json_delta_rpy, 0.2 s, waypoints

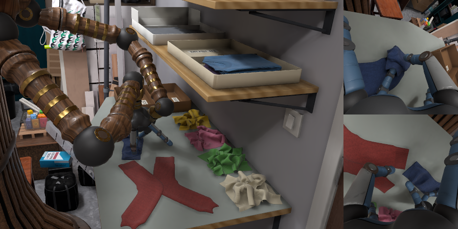R 499 -111 883, 0 0 -100, 19 98 0, 50, tips 0 -35 179, 146 0 157, -1 35 178, -146 0 157. L 491 128 848, -52 59 -62, -41 46 79, 28, tips 0 24 179, 146 0 158, 0 -24 179, -147 0 157. Camera 379 -1275 1552, 21 89 -41, 98 -22 3

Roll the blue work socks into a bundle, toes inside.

{"right": {"position": {"x": -0.1, "y": 0.0, "z": 0.0}, "thumb": {"thumb_x": 0.0, "thumb_y": 0.1, "thumb_z": 0.0}, "index": {"index_x": 0.0, "index_y": 0.0, "index_z": 0.2}, "middle": {"middle_x": 0.1, "middle_y": 0.1, "middle_z": 0.0}, "ring": {"ring_x": 0.0, "ring_y": 0.0, "ring_z": 0.2}}, "left": {"position": {"x": 2.4, "y": -2.4, "z": 1.7}, "grip": 0.15, "thumb": {"thumb_x": 0.0, "thumb_y": 3.0, "thumb_z": 0.0}, "index": {"index_x": 0.1, "index_y": 0.0, "index_z": 0.6}, "middle": {"middle_x": 0.0, "middle_y": -2.9, "middle_z": 0.0}, "ring": {"ring_x": 0.3, "ring_y": 0.0, "ring_z": 0.3}}}
